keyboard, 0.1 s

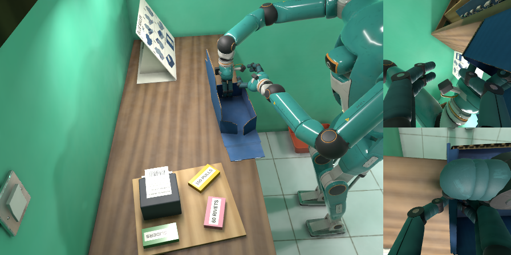R 99 879 1170, 0 100 1, 14 1 -99, 3, tips 0 -3 143, 12 17 145, -12 17 145. L 182 789 1175, -34 21 91, -79 46 -40, 45, tips 0 32 146, 12 -30 147, -12 -30 147. Base. Camera 907, -4 68 73, 100 6 0

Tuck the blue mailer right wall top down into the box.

R> x3 L> a1 f3 s1
